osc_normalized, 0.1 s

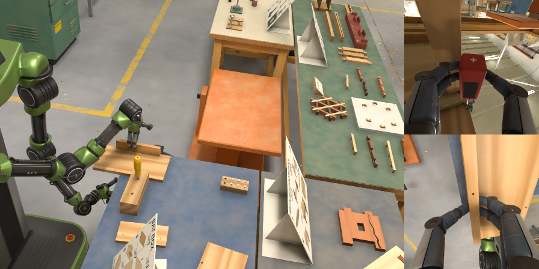R 453 315 835, 0 -11 -99, 0 -99 11, 9, tips 0 -10 143, 12 16 146, -12 16 145. L 401 308 550, 89 34 30, -36 93 0, 35, tips 0 27 145, 12 -26 146, -12 -26 146. Base. Camera 873 -1064 2108, -6 77 -64, 98 16 9

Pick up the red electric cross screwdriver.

[0.000, 0.000, 0.000, 0.000, 0.000, 0.000, 1.00, 0.000, 0.000, 0.000, 0.000, 0.000, 0.000, 0.000, 0.000, 0.000, 0.000, 0.000, 0.006, 0.000, 0.000, 0.000, 0.68, 0.000, 0.000, 0.000, 0.000, 0.000, 0.000, 0.000, 0.000, 0.000, 0.000, 0.000, 0.000]
